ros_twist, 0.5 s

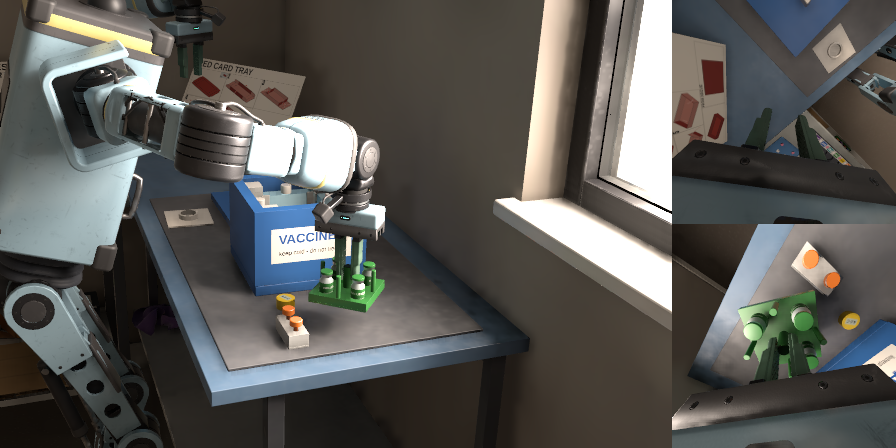R 404 -427 117, 0 0 -100, -76 65 0, 15. L 295 371 319, 0 0 -100, -85 -52 0, 34. Base. Camera -96 -1655 715, 34 87 -36, 94 -35 3

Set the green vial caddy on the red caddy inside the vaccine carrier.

right_twist: {linear: {x: -0.003, y: 0.089, z: 0.204}, angular: {x: 0.00, y: 0.00, z: 0.22}}
right_gripper: {position: 0.000}
left_twist: {linear: {x: 0.000, y: 0.000, z: 0.000}, angular: {x: 0.00, y: 0.00, z: 0.00}}
left_gripper: {position: 0.034}
cmd_vel: {linear: {x: 0.000, y: 0.000}, angular: {z: 0.000}}
